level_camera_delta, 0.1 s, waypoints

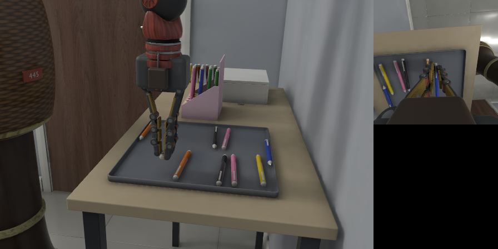R -39 280 648, 0 100 0, -98 0 19, 9. Base. Camera 347, 1 34 94, 100 -2 0

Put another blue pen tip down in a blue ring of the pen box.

R500475541493485491491 B500500500
